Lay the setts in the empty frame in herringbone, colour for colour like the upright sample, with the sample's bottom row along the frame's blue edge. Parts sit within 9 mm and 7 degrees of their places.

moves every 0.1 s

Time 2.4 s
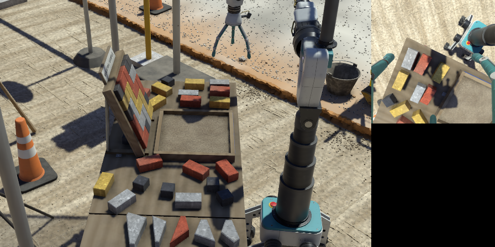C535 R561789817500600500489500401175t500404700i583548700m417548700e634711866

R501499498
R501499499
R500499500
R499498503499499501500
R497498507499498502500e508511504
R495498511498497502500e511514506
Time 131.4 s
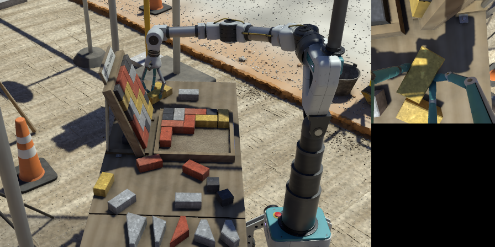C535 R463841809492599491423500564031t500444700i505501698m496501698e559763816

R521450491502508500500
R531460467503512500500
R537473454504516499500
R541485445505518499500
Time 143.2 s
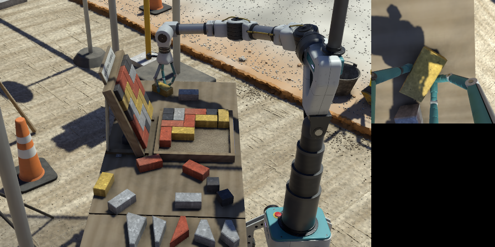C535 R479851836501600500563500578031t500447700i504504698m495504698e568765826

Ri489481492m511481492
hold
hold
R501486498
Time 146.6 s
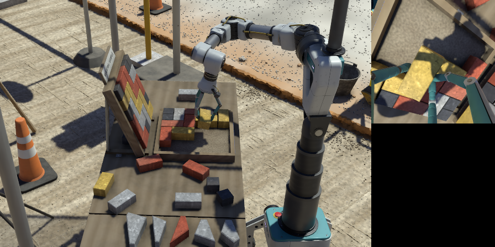C535 R521828733478598500403478503031t500444700i505501698m495501698e560760818

hold
R501511499501500500500
R501523499
R501532500
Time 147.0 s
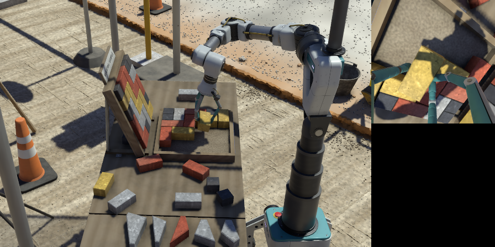C535 R520832734478598501403478503031t500444700i505501698m495501698e560761818

R501531501
R502526502
R501521503
R502515503
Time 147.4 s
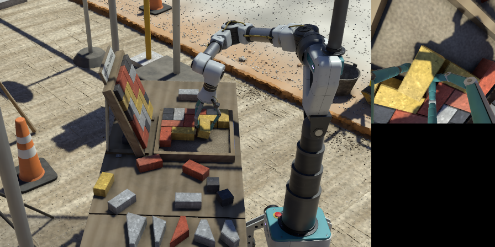C535 R520842735478598501403478503031t500444700i505501698m495501698e562766818

R501510501
hold
hold
hold
hold
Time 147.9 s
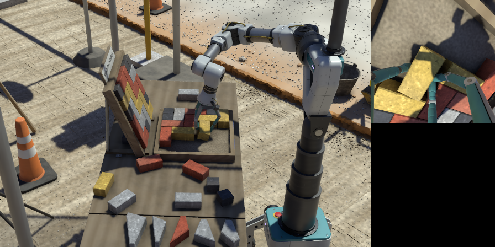C535 R520844735478597501403478503031t500444700i505501698m495501698e562767819

Rt500484499i509505499m491505499
Rt500480498i507504498m493504498
Rt500479498i507505498m493505498
Rt500497500i510506500m490506500
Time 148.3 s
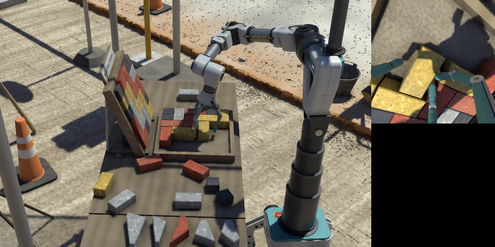C535 R521844735478598501403478503056t500423698i512505695m488505695e562767819

R501501500500500501500t500508501i504502502m496502502
Rt500511501i500500503m500501503
Ri496499503
R501499499m503500502
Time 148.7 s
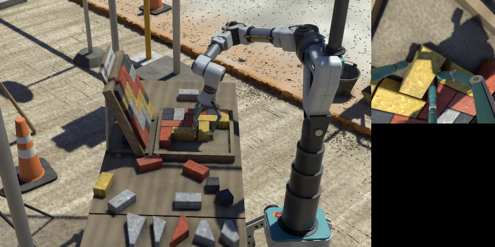C535 R520844735477597501403477503053t500434699i514507699m485508699e562767819

hold
Rt500501500
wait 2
R500494499
R499489499
R491488499
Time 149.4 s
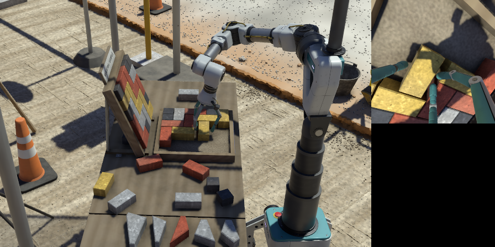C535 R520843735477597501403477503051t500435699i513507699m487508700e562767819

R484491500
R483494500
R487493500t500502501
R492484505500503500500t500507502
